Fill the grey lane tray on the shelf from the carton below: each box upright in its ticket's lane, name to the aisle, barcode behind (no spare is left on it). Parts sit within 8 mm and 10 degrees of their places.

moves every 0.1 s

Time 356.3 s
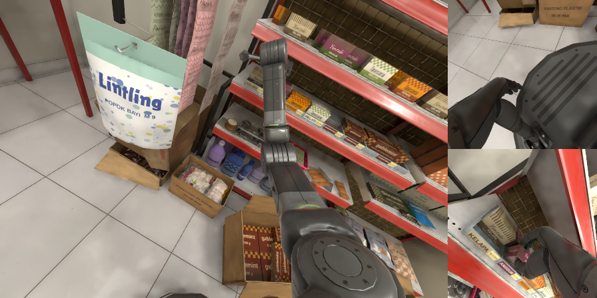C544 R574560413551583524529457586023t515530623i523568625m506568624r490543556l478542551e569579325 L484690193534593484544469415096t515512623i521394624m504394625r487393622l472396602e503603114 E452529

R504503500497500507500
R504502498497500505500
R503502498497500504500t502528489i499485495m500486494
Rt500510498i500495499m500495499
Rt500499500i500501500m500501500
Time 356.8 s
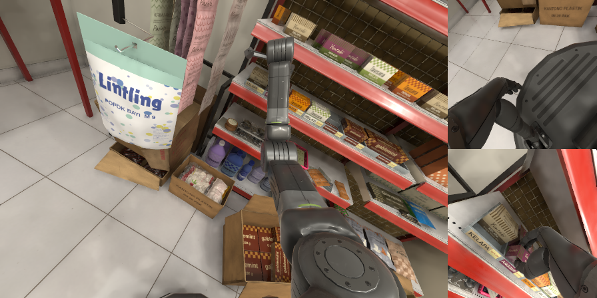C544 R576562413543588520532464588025t516529624i523569625m507568625r490543556l478542551e568578326 L484690193534593484544469415096t515512623i521394624m504394625r487393622l472396602e503603114 E452529

R500499498501500500500t500499500
R500498497503500499500t500501500m500499500
R500497497505500498500t500500499m500499500
R500495498506500498500t500497500i500503500m500503500
R500493499507500497500t499489500i500509500m500509500r500500503l500498504
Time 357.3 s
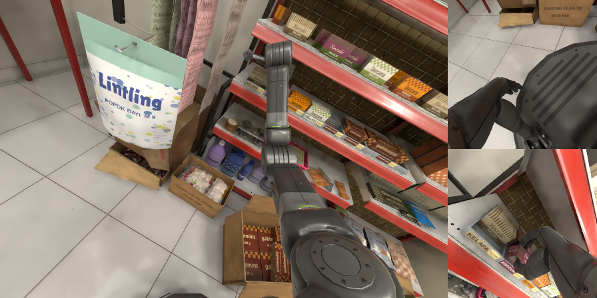C544 R576561412545586525532459586029t516526623i523570625m506570625r490543556l478542551e570580325 L484690192534593484544469415096t515512623i521394624m504394625r487393622l472396602e503603114 E452529

R501491500508500497500t499491500i500506500m500506500r500499504l500499503
R501493500508500497500t500491500i500508500m500508500r500497505l501497504
R501494499508500497500i500504500m500503500r500498505l501499504
R500496499t500498501i501501500m500501500r500500504l500500503
R499496498r500500504l500500503
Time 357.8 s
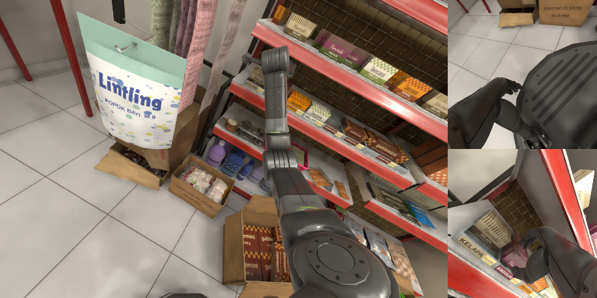C544 R576558413549580535529447580049t515515624i524580625m506579625r490541563l478539557e572583323 L484690193534593484544469415096t515512623i521394624m504394625r487393622l472396602e503603114 E452529

R497497494r500500502
R495498488i500499500r500500502l501500502
R493497483e505505497
R492497480r500500501e505505497
R493497482l500500501e502504497
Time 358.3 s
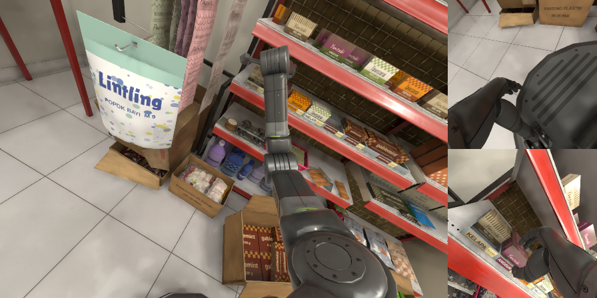C544 R574558407549580535529447580048t515515625i524578625m506578625r490541566l479539559e574585322 L484689192534593484544469415096t515512623i521394624m504394625r487393622l472396602e503603114 E452529

R495497488e500503498
R497498494e500501500
hold
R500498499
hold
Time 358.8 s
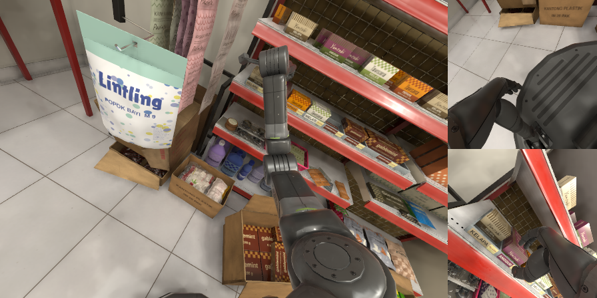C544 R572557404549580535529447580048t515515625i524578625m506578625r490540566l479539560e574586321 L484689192534593484544469415096t515512623i521394624m504394625r487393622l472396602e503603114 E452529

hold
hold
R498500493
R496503485498498501500
R497512474496495501500
R499523466494493502500
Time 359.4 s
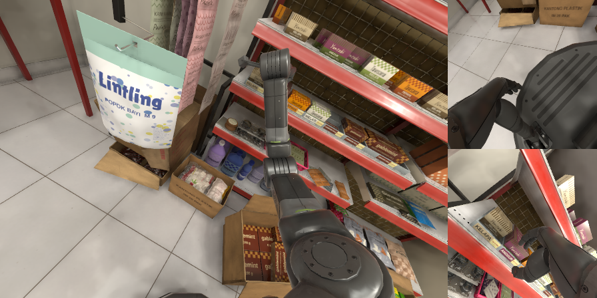C544 R571560399547581535527449582048t515515625i524578625m506578625r490540566l479539560e576589319 L484689192534593484544469415096t515512623i521394624m504394625r487393622l472396602e503603114 E452529

R504537459493492502500
R509546456492491503500
R515551456491491503500
R518553457491491503500
R521553459490492503500
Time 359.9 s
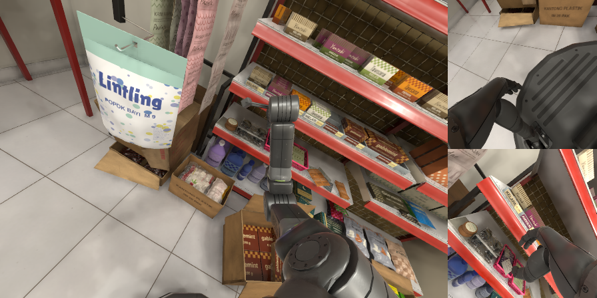C544 R576584377538587530515462591048t515515625i524578625m506578625r490540566l479539560e584609299 L484689192534593484544469415096t515512623i521394624m504394625r487393622l472396602e503603114 E452529

R523553459490493504500t500498500i500502500m500502500
R525553459490493504500
R525553459490494504500i500501500
R526551460489495503500
R526550460489495503500
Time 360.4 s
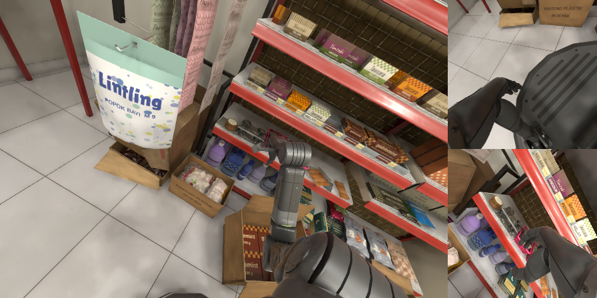C544 R588612357529594518505479598051t515514625i524580625m506580625r490540566l479539560e587624269 L484689193534593484544469415096t515512623i521394624m504394625r487393622l472396602e503603115 E452529

R526550460489495503500
R525550459489496504500
R524549458489496503500
R523550457488495503500
R521550457488494503500
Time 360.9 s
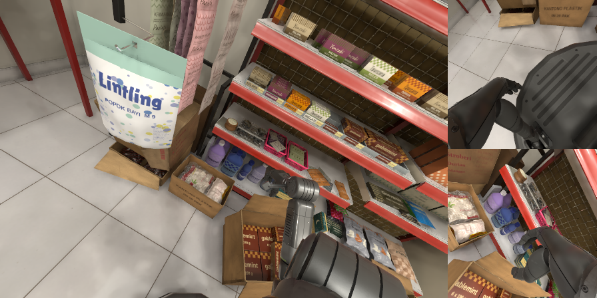C544 R601638335522597501497500600051t515514625i524580625m506580625r490540566l479539560e588625241 L484689193534593484544469415096t515512623i521394624m504394625r487393622l472396602e503603115 E452529

R518551457488494503500
R516551457489494502500
R514552457489493502500t500498500i500502500m500502500
R511554457489492502500
R508555458489491502500m500501500e496492477
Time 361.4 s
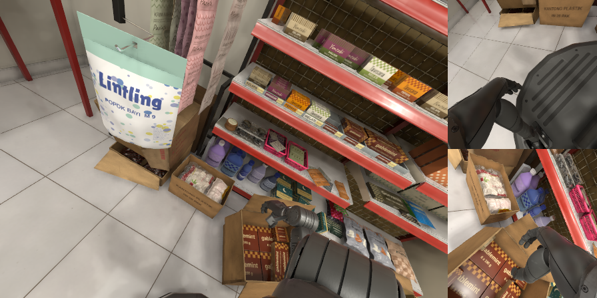C544 R609663314519597485486518597053t515513625i524580625m506581625r490540566l479539560e589620222 L484689193534593484544469415096t515512623i521394624m504394625r487393622l472396602e503603115 E452529

R506556458490491502500
R503557460490490502500e509488486
R502557463490489502500e514489493
R501557466490489502500e509495502
R498554473491490503500e502503510
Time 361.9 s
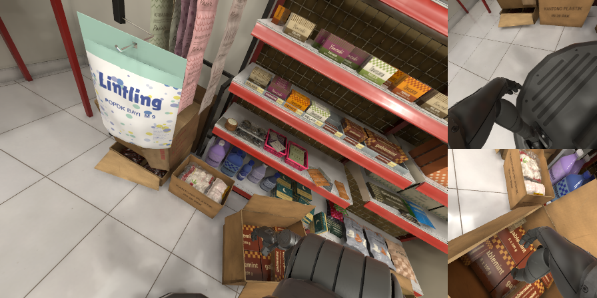C544 R611697291520593469466536587055t515512625i524582625m506581625r490540566l479539560e592616217 L484690193534593484544470415096t515512623i521394624m504394625r487393622l472396602e503603115 E452529

R497546481493491502500
R498533489495493501500
R499520496497496501500
R499509500
R500502500499500500500
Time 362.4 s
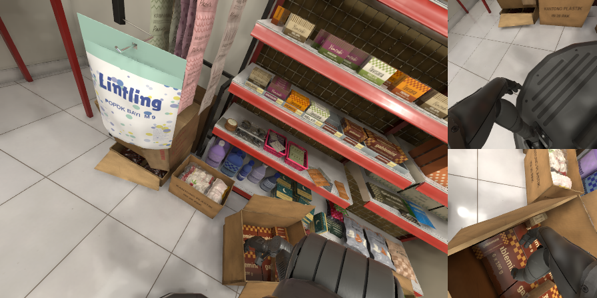C544 R611712286521591464457542580055t515512625i524582625m506581625r490540566l479539560e592618224 L484690193534593484544470415096t515512623i521394624m504394625r487393622l472396602e503603115 E452529

hold
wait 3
R500499501
hold
R500500501
hold
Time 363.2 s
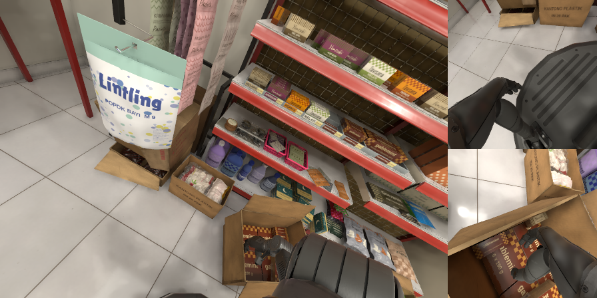C544 R611713286521591463457542580055t515512625i524582625m506581625r490540566l479539560e592618224 L484690193534593484544470415096t515512623i521394624m504394625r487393622l472396602e503603115 E452529

hold
hold
R499502500
R497507499
R494515497
R493520496
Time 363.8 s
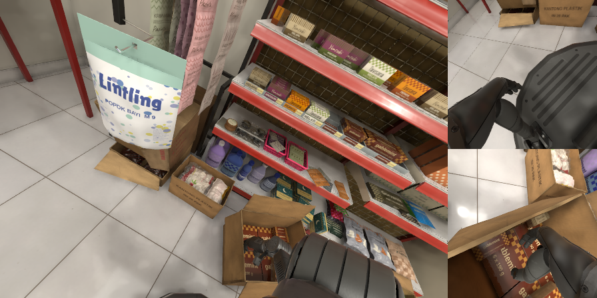C544 R610716286521591463457542580055t515512625i524581625m506581625r490540566l479539560e591619225 L484690193534593484544470415096t515512623i521394624m504394625r487393622l472396602e503603115 E452529

R493522496
R494520498
R496518499
R498517499
R499515499
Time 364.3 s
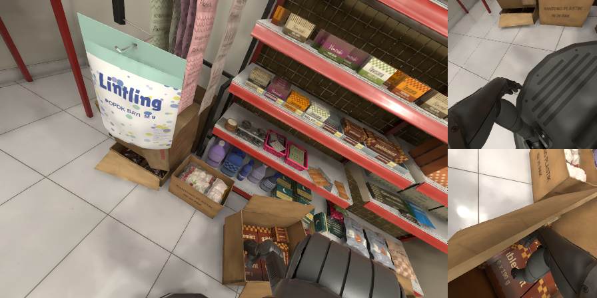C544 R607727284521591463457542580055t515512625i524582625m506581625r490540566l479539560e588623230 L484690193534593484544470415096t515512623i521394624m504394625r487393622l472396602e503603115 E452529

R499512498
R500506493
R501501487
R506499488
R511499494
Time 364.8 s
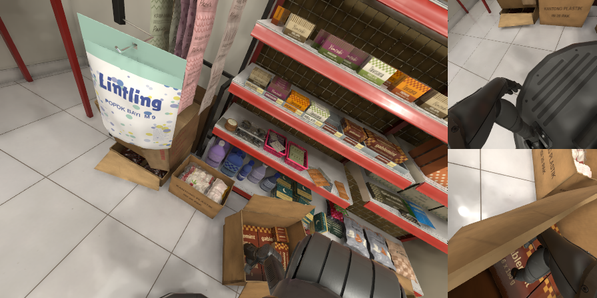C544 R608730281521591464457542580056t515512625i524585625m506581625r490540566l479539560e588623230 L484690193534593484544470415096t515512623i521394624m504394625r487393622l472396602e503603115 E452529

R515500496i500496500
R515500496i500494500
R515500495
R515500494i500493501
R514500493i500493501
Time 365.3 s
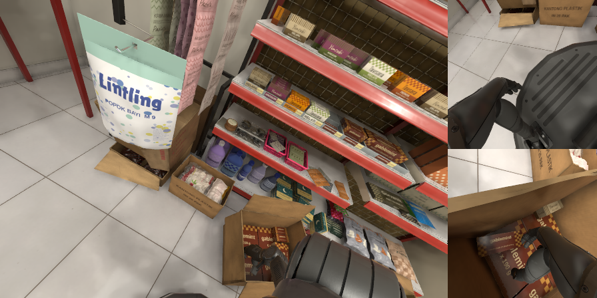C544 R615730280521591464457542580056t515512625i523585625m506581625r490540566l479539560e591622232 L484690193534593484544469415096t515512623i521394624m504394625r487393622l472396602e503603115 E452529

R514500492i500492500
R514500491i501492500
R513500491
R511500497
R510498507i501499500
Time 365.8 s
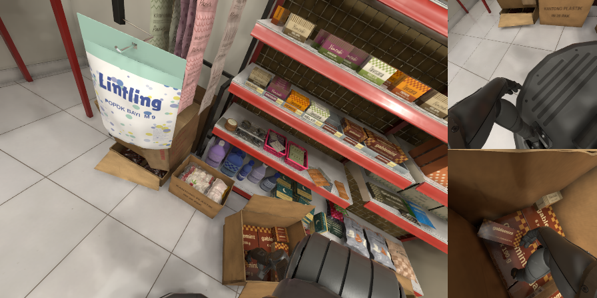C544 R622730278521591463457542580052t515512625i524577626m506581625r490540566l479539560e594621235 L484690193534593484544470415096t515512623i521394624m504394625r487393622l472396602e503603115 E452529

R505492508i500502500
R502487503i500504500e501498491
R500484500i500504500e500497486
R499484500
R497485499501497503500
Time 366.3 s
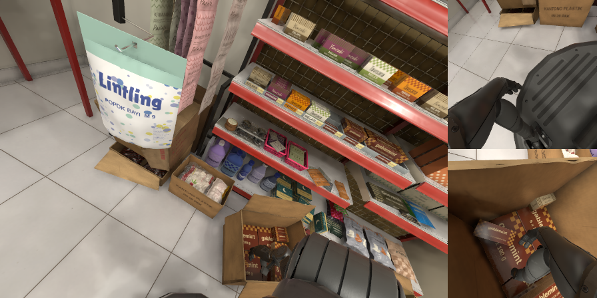C544 R624724279521591463457542580054t515512625i524581626m506581625r490540566l479539560e595619231 L484690193534593484544470415096t515512623i521394624m504394625r487393622l472396602e503603115 E452529

R494488498501494506500
R489490498502491509500
R485491498503489512500
R483491499503488513500
R484491499503488514500
